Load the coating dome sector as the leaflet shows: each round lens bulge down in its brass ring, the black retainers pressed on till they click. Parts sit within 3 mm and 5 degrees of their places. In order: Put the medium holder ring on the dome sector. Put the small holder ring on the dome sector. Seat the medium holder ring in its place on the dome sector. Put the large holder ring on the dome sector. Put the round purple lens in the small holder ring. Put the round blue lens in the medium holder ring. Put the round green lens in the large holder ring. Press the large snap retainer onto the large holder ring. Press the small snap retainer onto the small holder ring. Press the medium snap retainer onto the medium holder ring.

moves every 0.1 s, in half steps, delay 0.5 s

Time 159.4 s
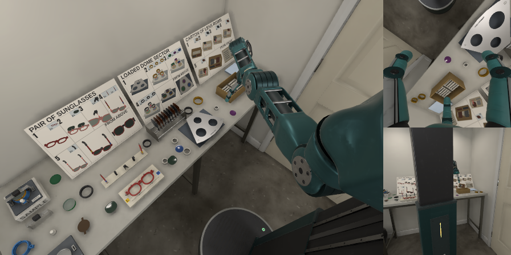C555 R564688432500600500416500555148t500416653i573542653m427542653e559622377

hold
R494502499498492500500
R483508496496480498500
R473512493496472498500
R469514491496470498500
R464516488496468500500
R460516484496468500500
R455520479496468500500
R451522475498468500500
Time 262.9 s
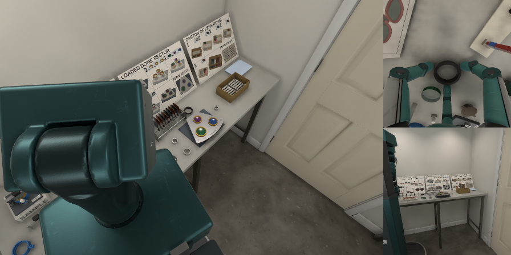C555 R385738327500600500573500431062t500460652i533519652m466520652e454704289

Rt500501500i499499500m501499500
Rt500514496i483490494m517490494
Rt500526489i468481483m532481483
Rt500533484i461477475m539477475
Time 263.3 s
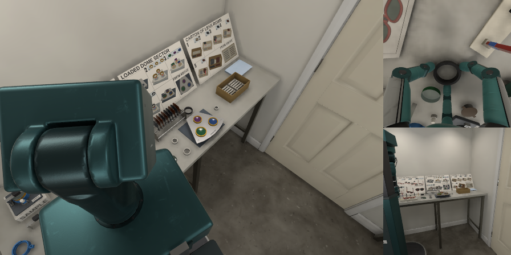C555 R385738327500600500573500431056t500463652i531518652m468518652e454704289

Rt500530486i463479478m537479478
Rt500527488i465480480m535480480
Ri466480481
Rm534480481
Rt500526489
R500498500
R500480500
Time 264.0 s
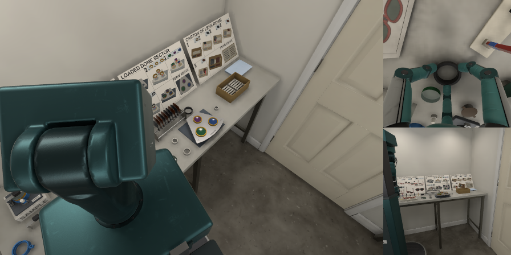C555 R385738327500600500573500431050t500467652i529517652m470517652e454704289

R500458500
R500432502i466481482m534481482
R502416504500502498500
R509406507500504498500
R518406514500508500500
R531410525498514502500
R544416537498522502500
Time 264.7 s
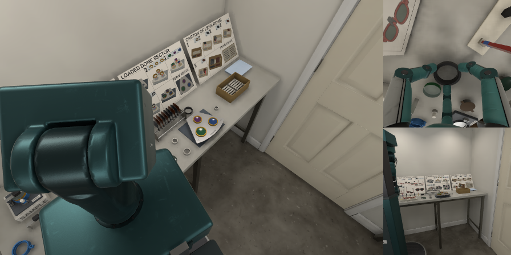C555 R385733327499600500573500431050t500467652i529517652m470517652e453704289

R558432548501528506500t500525489i466482482m534482482
R571448559505532511500
R582468565507534511500i466482482m534482482
R586482569507536507500i466482481m534482481
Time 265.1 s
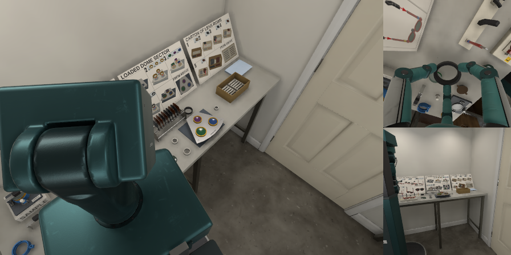C555 R387714329499600500570501428050t500467652i529517652m470517652e445701293

R586494571504536502500i466482481m534482481
R589498573502538498500i466482481m534482481
R589500573500538498500t500526489i465482481m535482481
R591500572500538498500i465482481m535482481
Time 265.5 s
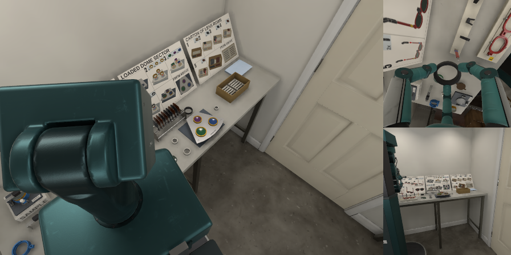C555 R400701339492600503554507416050t500467652i529517652m470517652e442699300

R592500568498536496500i465482481m535482481
R594500566498536496500i465482481m535482481
R596500564496536496500i466482481m535482481
R595500562496534496500i466482481m535482481
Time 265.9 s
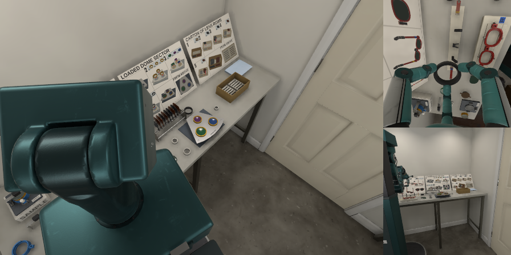C555 R418700354492599507530509405050t500467652i529517652m470517652e449700305

R599500559494534497500t500525489i466482481m535482481
R601500557494532497500i466482481m535483481
R600500553494532497500i466482481m535483481
R602500551496530496500i465482481m535483481
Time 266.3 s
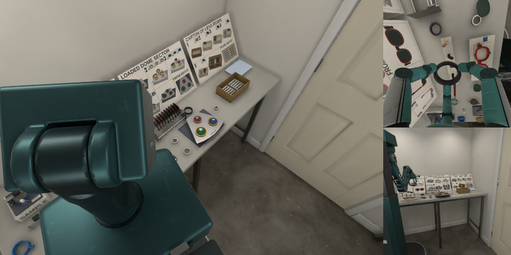C555 R437700368495600506505507400050t500467652i529517652m471517652e454699312

R604498549498528496500t500526489i465482481m535482481
R606498547500526496500i465482481m535483481
R605500543500526498500i465482481m535483481
R605502543500526498500i465483481m535483481
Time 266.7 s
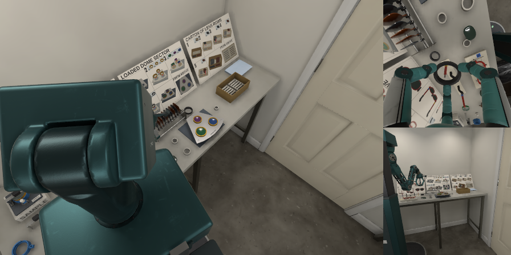C555 R458700380497600502481501402050t500467652i529517652m471517652e461696321

R605504541502524498500i465483481m535483481
R605512541502522498500t500525489i465483481m535483481
R601528539502522498500i465483481m535483481
R595544538502520498500i465483481m535483481
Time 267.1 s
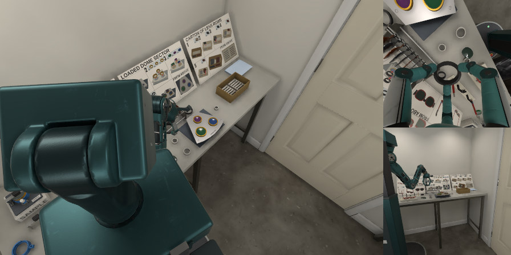C555 R479700390499600500462499408050t500467652i529517652m470517652e470692329

R576566530502516498500i465483481m535483481
R557582522502510500500i465483481m535483481
R532582513502506500500t500526489i465483481m535483481
R513566507i465483481m535483481
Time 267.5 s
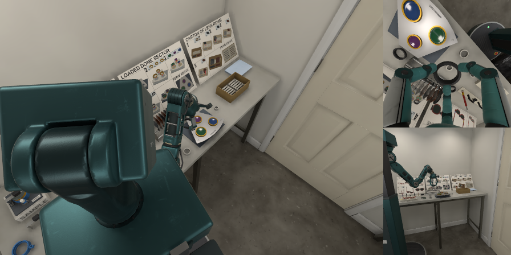C555 R501702398499600500447499415050t500467652i529517652m471517652e480687334

R500538502i465483481m536483481
Ri465483481m535483481
Rt500525489i465483481m535483481
Ri465483481m535484481
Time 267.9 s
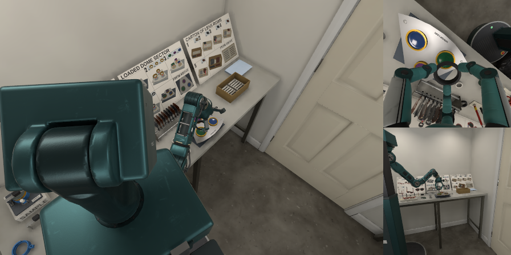C555 R516715404499600500438499421050t500467652i529517652m471517652e486686334

R500502500i465483481m535484481
R498510500i465483481m536484481
R496520502t500526489i464483481m536484481
R496526502i464483481m536484481
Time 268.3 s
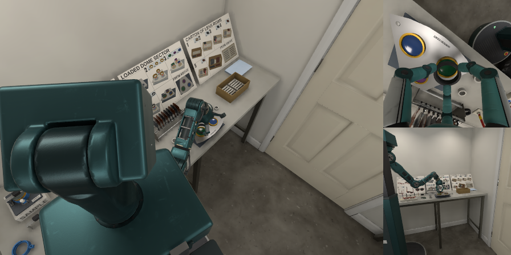C555 R517722404500600500438500422050t500467652i529517652m471517652e486687332

R498526500i464483481m536484481
R500522500i464484481m536484481
R500518500t500525489i464484481m536484481
R500518500i465484481m535484481
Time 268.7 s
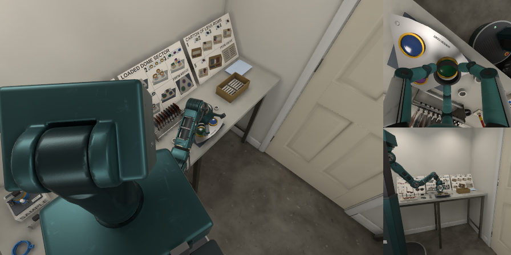C555 R516723404500600500438500422050t500467652i529517652m471517652e486688331

R500522500i465484481m536484481
R500524500t500526489i463483480m537483480
R500528500t500527488i462483479m538483479
Rt500529487
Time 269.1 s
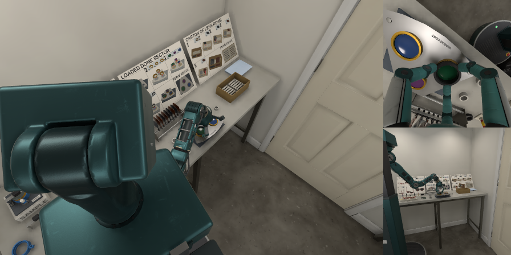C555 R516728405500600501438500422050t500468652i529517652m470517652e485688330

hold
hold
R500514500
R500504500
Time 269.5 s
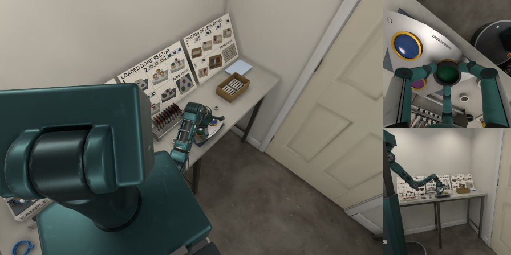C555 R516728405500600502438501422050t500468651i529517651m471517651e485688330

R500498500
R498492500
R498492500
hold
hold
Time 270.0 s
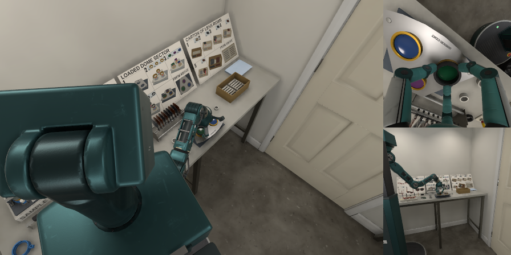C555 R516728405500600501438501422050t500468651i529517651m471517651e485689330

hold
hold
hold
R500502500
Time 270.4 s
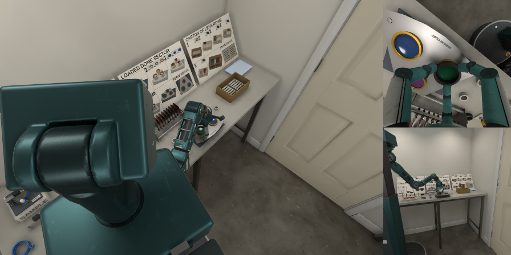C555 R516727405500600500438500422050t500468651i529517651m471517651e485689331

R502504500
R502506500
R500506500t500522491i471483486m529483486
Rt500508498i490494497m511494497
Rt500499500i500500501m500500501
R500502500t500499500i501500500m499500500
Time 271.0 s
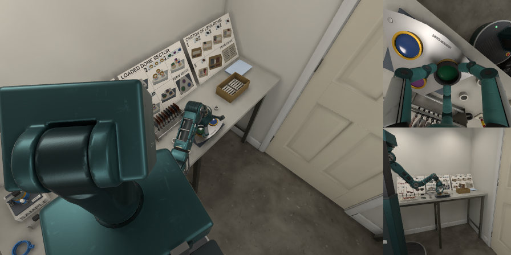C555 R516727405500600500438500422050t500468651i529517651m471517651e485688331

Rt500499500i501501500m499501500
Rt500499499i501501499m499501499
Rt500494500i504503500m496502500
Rt500493500i506503500m494503500
Rt500494501m496502501
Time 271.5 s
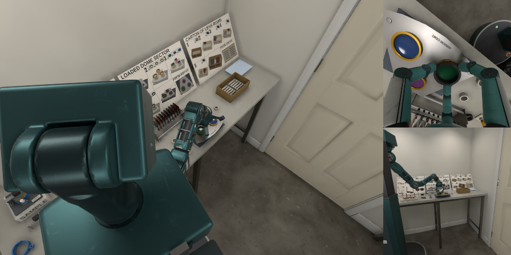C555 R516728405500600501438500422054t500465652i531518652m469518652e485688330

Ri502501501
hold
hold
R500488500
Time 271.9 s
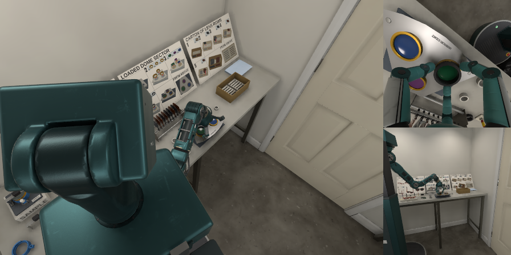C555 R516728405500600500438500422061t500462651i534519652m466519652e485689330

R498474498m501499500
R493462495t500501500m501500500
R483460488t500502500i497499500m502499500
R460464470500506500500t500503500i495497499m504497499
R436470451498512500500t500510498i486492496m514492496
R421482438498518500500t500504500i498499500m502499500
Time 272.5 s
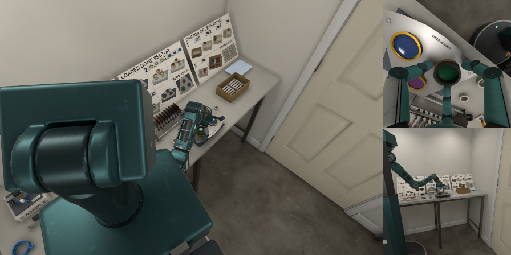C555 R516728405500600500438500422068t500457652i537521653m463521653e485688331

R412492435498522500500t500507499i492495498m508495498
R405500442498522500500t500499501i503502502m497502502
R398502451498522500500t500504499i495497499m505497499
R392502466498520500500t500499501i504502501m496502501
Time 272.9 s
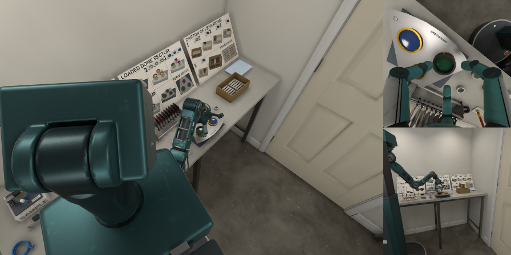C555 R512720402500600501437501423064t500459652i535520653m465520653e484689330

R389502478498518500500t500499501
R386504492498516500500i504502501
R390510502498514502500
R398528507498512502500
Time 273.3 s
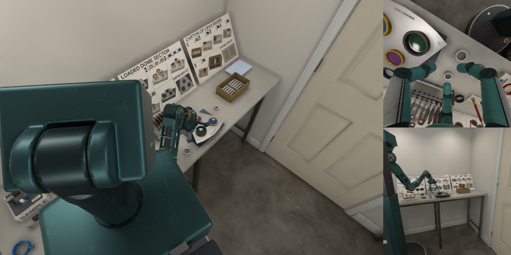C555 R495717389500600501427501432047t500466651i527516651m473516651e474695322

R414546506500510502500
R444558502500510500500
R472554501500510500500
R492534501
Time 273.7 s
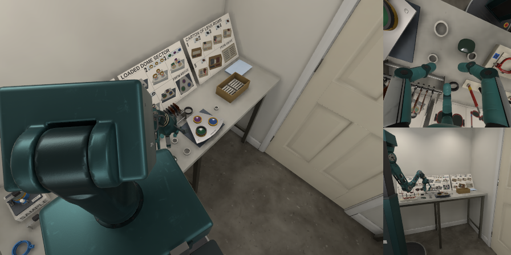C555 R473718384501600501418501442053t500465653i530517652m470517652e464697319

hold
hold
hold
R500514500
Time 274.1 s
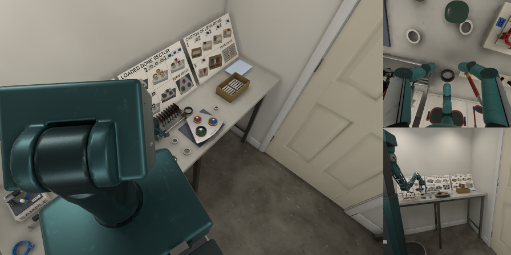C555 R455726385501600500414501449054t500465653i530518652m470518652e457696319

R500530500
R500538500
R502534500
R509522495
